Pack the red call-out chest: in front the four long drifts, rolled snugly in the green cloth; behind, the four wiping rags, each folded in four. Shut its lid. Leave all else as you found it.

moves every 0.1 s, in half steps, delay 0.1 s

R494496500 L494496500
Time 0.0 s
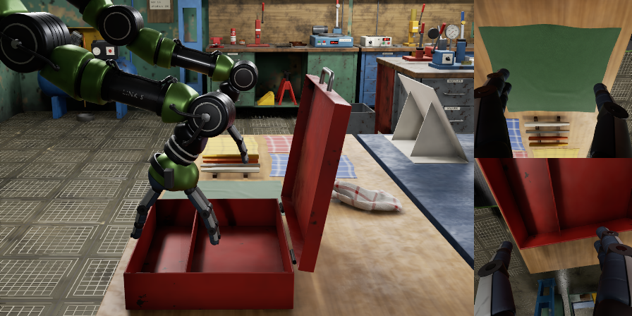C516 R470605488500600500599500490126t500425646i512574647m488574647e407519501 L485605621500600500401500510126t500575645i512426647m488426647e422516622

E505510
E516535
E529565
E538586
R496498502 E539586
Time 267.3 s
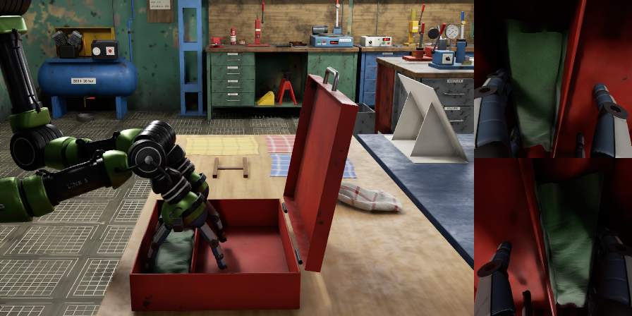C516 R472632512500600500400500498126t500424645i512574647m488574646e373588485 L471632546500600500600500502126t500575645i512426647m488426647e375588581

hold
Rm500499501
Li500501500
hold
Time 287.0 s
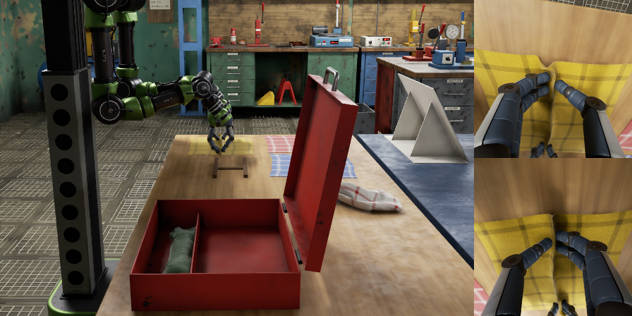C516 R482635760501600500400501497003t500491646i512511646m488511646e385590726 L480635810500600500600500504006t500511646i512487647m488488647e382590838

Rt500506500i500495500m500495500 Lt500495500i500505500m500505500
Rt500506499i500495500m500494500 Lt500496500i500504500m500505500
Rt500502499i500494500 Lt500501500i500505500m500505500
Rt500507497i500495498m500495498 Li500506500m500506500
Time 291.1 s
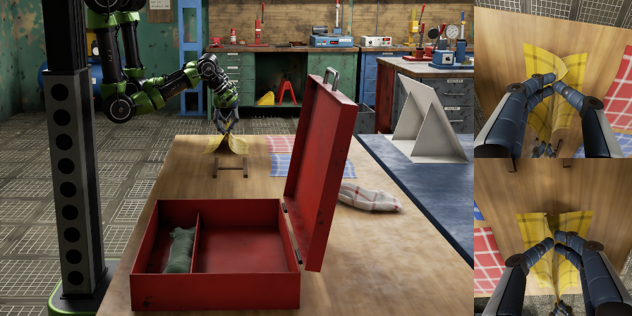C516 R487616760500600500400500497000t500493647i512510647m488508647e394590729 L485616810500600500600500504000t500508645i512495646m488495647e391590835

R523452500 L523452500
R523452500 L523454500
R523452500 L522454502
R523454500 L522454502
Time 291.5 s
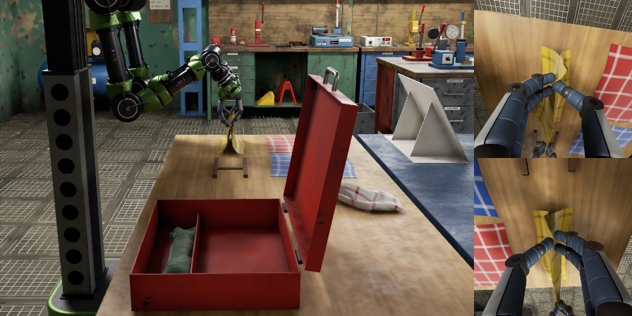C516 R491608760500600500400500497000t500493647i512510647m488508647e400589731 L489608810500600500600500504000t500508645i512495646m488495647e397589833

R518462501 L520460501
R516470500 L516468500
R508482500
hold
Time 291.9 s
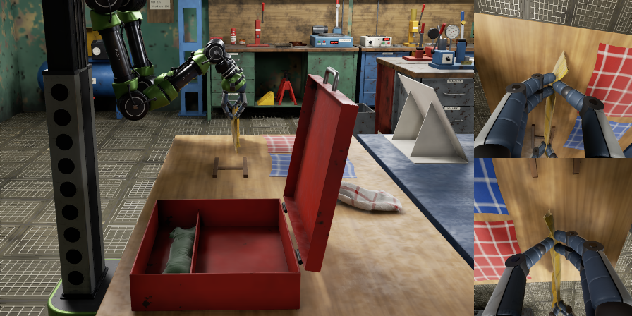C516 R495602760500600500400500497000t500493647i512510647m488508647e406588733 L493602810500600500600500504000t500508645i512495646m488495647e403588832

hold
L498498499
R498498499
hold
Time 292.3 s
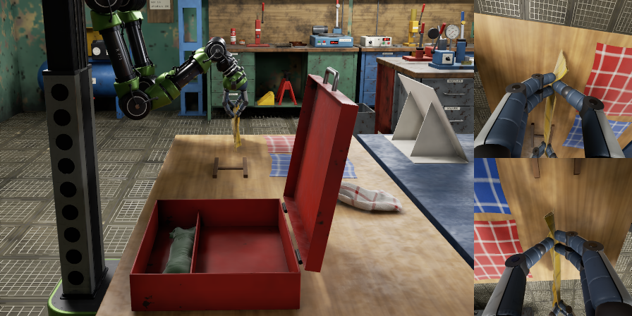C516 R495601760500600500400500497000t500493647i512510647m488508647e407587734 L494601810500600500600500504000t500508645i512495646m488495647e404588831

hold
hold
hold
hold
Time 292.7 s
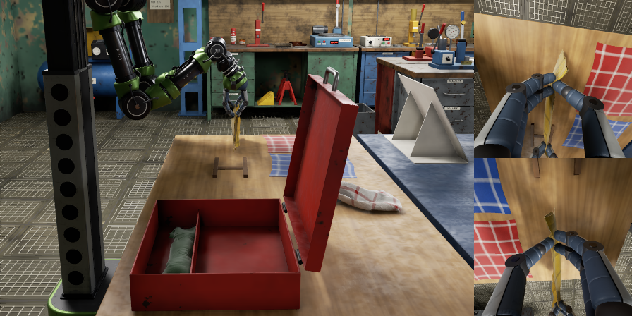C516 R495601760500600500400500497000t500493647i512510647m488508647e407587734 L494601810500600500600500504000t500508645i512495646m488495647e404588831

hold
hold
hold
hold
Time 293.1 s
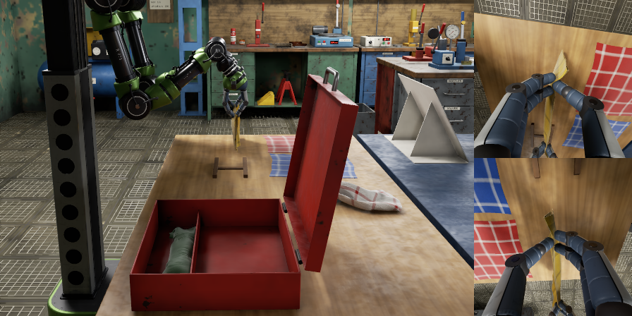C516 R495601760500600500400500497000t500493647i512510647m488508647e407587734 L494601810500600500600500504000t500508645i512495646m488495647e404588831

hold
hold
hold
hold
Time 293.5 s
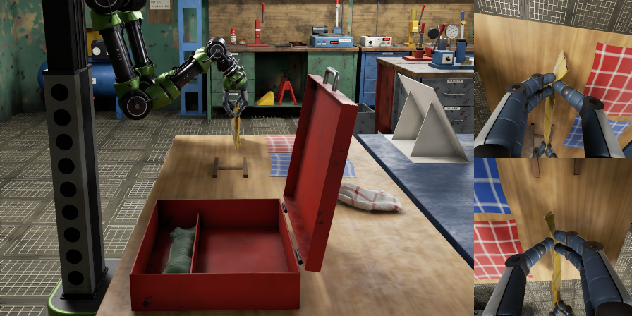C516 R495601760500600500400500497000t500493647i512510647m488508647e407587734 L494601810500600500600500504000t500508645i512495646m488495647e404588831

hold
hold
hold
hold
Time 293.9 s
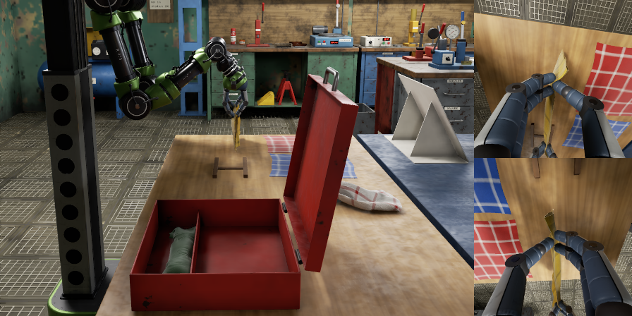C516 R495601760500600500400500497000t500493647i512510647m488508647e407587734 L494601810500600500600500504000t500508645i512495646m488495647e404588831

hold
hold
hold
hold
